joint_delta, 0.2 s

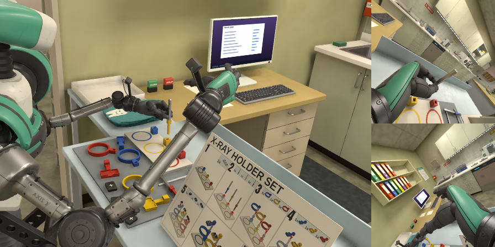R joints 60 34 -19 94 -78 53 -142, 559 -81 1292, -13 98 -16, 94 18 28, 96, tips 15 -12 123, 21 106 124, 4 106 125, -13 107 122, -28 104 102. L joints -1 26 22 103 88 -43 26, 536 335 972, 49 -85 -17, -87 -50 0, 0, tips 15 -39 124, 16 -57 125, 7 -45 62, -11 -42 56, -22 -42 51. Torso joints 268. Base. Camera 295 -970 1614, 21 87 -45, 98 -20 8

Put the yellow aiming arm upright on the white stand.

L504483509478536493460500t502489496i502511496m500500500r500500500l500500500 B500500500
